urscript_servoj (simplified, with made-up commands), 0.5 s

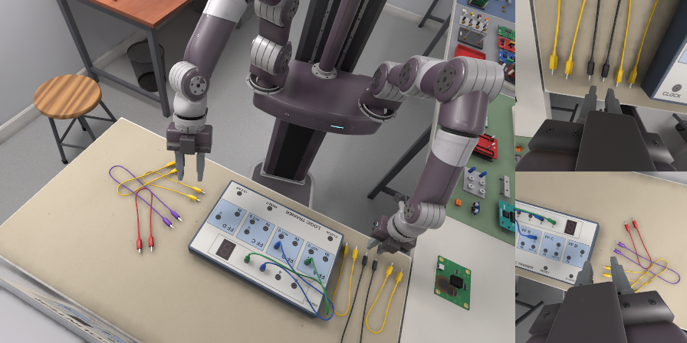R joints 21 8 24 100 27 30 -54, 488 -300 203, 41 8 -91, 21 -98 0, 35. L joints 5 47 -4 103 0 35 -20, 490 228 56, -1 0 -100, -24 -97 1, 19. Torso joints 713. Base. Camera 844 -139 806, -56 -1 -83, -20 97 12
right: servoj([0.3681, 0.1348, 0.4120, 1.7456, 0.4652, 0.5280, -0.9421])
right: rq_move(161)
left: servoj([0.0926, 0.8275, -0.0763, 1.7901, 0.0078, 0.6058, -0.3411])
left: rq_move(203)
set_torso([0.713])
set_base([0.000, 0.000, 0.0000])

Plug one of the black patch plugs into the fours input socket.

left: servoj([0.0792, 0.9057, -0.0403, 1.7562, -0.0074, 0.5271, -0.3060])
set_base([0.000, 0.000, 0.0001])
